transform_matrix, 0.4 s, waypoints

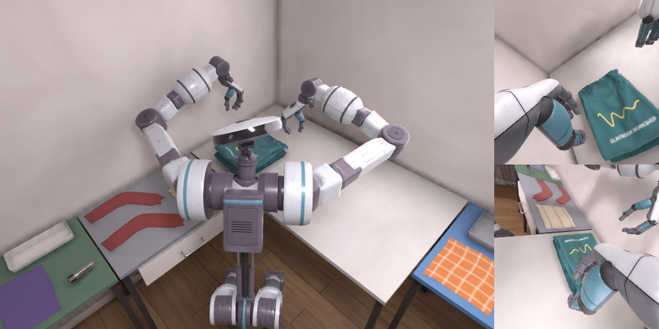R 660 -189 243, -1 -19 -98, 8 98 -19, 36, tips 21 30 153, 30 86 154, 6 87 154. L 787 153 300, -23 22 -95, -70 64 32, 37, tips 21 -29 153, 30 -87 154, 6 -86 154. Base. Camera -788 -133 1292, 74 10 -66, 9 -99 -5
right matrix: -0.997 0.075 -0.011 0.660 0.076 0.979 -0.187 -0.189 -0.004 -0.187 -0.982 0.243; gripper: 0.036; thumb: 0.021 0.030 0.153; index: 0.030 0.086 0.154; middle: 0.006 0.087 0.154
left matrix: -0.675 -0.700 -0.234 0.787 -0.738 0.638 0.219 0.153 -0.004 0.320 -0.947 0.300; gripper: 0.037; thumb: 0.021 -0.029 0.153; index: 0.030 -0.087 0.154; middle: 0.006 -0.086 0.154
base: 0.000 0.000 0.000

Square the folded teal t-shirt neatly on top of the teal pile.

right matrix: -0.941 -0.339 0.019 0.704 -0.340 0.939 -0.057 -0.157 0.002 -0.060 -0.998 0.217
left matrix: -0.673 -0.698 -0.245 0.836 -0.740 0.633 0.227 0.093 -0.004 0.334 -0.943 0.251
